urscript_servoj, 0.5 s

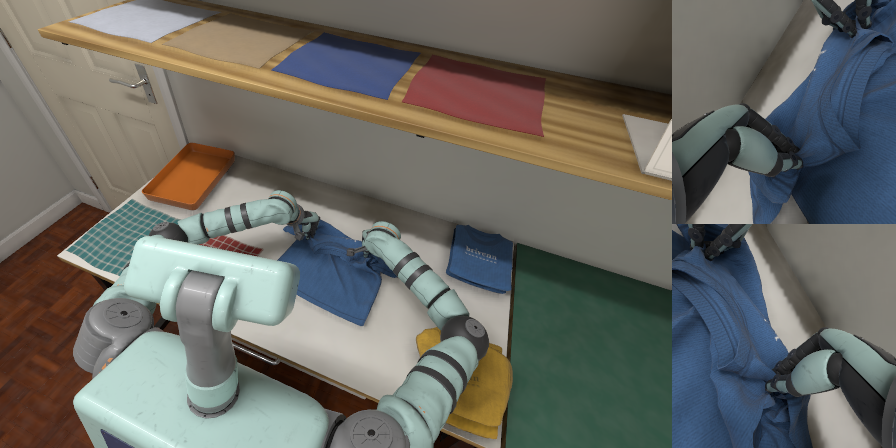R joints 82 43 -61 86 75 -72 59, 648 -70 822, 0 0 -100, 91 41 0, 0, tips 14 31 106, 18 43 106, 4 43 106. L joints 73 46 -50 90 74 -80 57, 642 113 821, 0 0 -100, -93 37 0, 0, tips 14 -30 106, 18 -42 105, 3 -39 104. Torso joints 146. Base. Camera 7 -189 1641, 64 22 -74, 38 -92 5
servoj([1.4355, 0.7547, -1.0694, 1.4955, 1.3145, -1.2618, 1.0240]) # right
rq_move(255) # right
set_thumb([0.014, 0.031, 0.106]) # right
set_index([0.018, 0.043, 0.106]) # right
set_middle([0.004, 0.043, 0.106]) # right
servoj([1.2779, 0.7947, -0.8644, 1.5752, 1.2895, -1.3902, 0.9930]) # left
rq_move(255) # left
set_thumb([0.014, -0.030, 0.106]) # left
set_index([0.018, -0.042, 0.105]) # left
set_middle([0.003, -0.039, 0.104]) # left
set_torso([0.146])
set_base([0.000, 0.000, 0.0000])

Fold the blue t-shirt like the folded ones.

servoj([1.4356, 0.7538, -1.0703, 1.4946, 1.3128, -1.2618, 1.0235]) # right
rq_move(159) # right
set_thumb([0.013, 0.017, 0.104]) # right
set_index([0.018, 0.063, 0.106]) # right
set_middle([0.003, 0.061, 0.106]) # right
set_thumb([0.019, -0.073, 0.079]) # left
set_index([0.014, -0.015, 0.089]) # left
set_middle([0.005, -0.028, 0.097]) # left
set_base([0.000, 0.000, -0.0003])
